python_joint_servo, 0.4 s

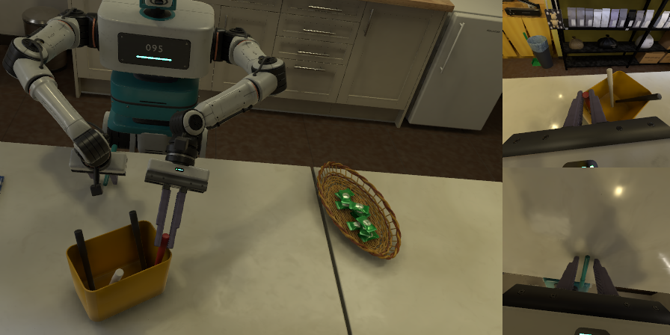R joints 102 12 -117 63 -46 97 -137, 436 -97 917, -53 0 -85, 0 -100 0, 36. L joints 105 16 -105 64 -111 49 -115, 768 80 1056, 77 -11 -63, -1 -99 16, 15. Torso joints 331. Camera 1456 103 1855, -76 14 -64, 6 99 15
right.servo_j([1.779, 0.211, -2.046, 1.093, -0.794, 1.702, -2.387])
right.gripper.move(0.036)
left.servo_j([1.831, 0.279, -1.835, 1.110, -1.935, 0.858, -2.011])
left.gripper.move(0.015)
torso.move(0.331)

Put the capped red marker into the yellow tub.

right.servo_j([1.776, 0.210, -2.047, 1.091, -0.796, 1.699, -2.389])
right.gripper.move(0.000)
left.servo_j([1.830, 0.280, -1.835, 1.111, -1.935, 0.857, -2.011])
left.gripper.move(0.005)
